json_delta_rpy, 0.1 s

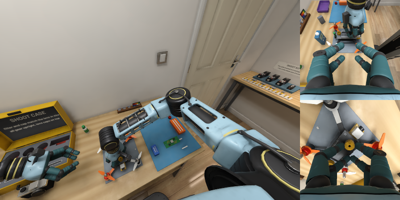R 379 40 876, 6 6 -100, -65 76 1, 21, tips 18 -19 130, 19 18 130, -19 8 130, -19 -6 130. L 393 193 991, -1 -79 -62, -100 2 0, 26, tips 19 21 131, 19 -21 131, -19 -21 131, -19 21 131. Base. Camera 129 -34 1460, 67 -32 -67, -42 -91 0

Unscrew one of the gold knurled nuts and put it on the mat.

{"right": {"position": {"x": 0.1, "y": -0.5, "z": 3.3}, "grip": 0.22}}
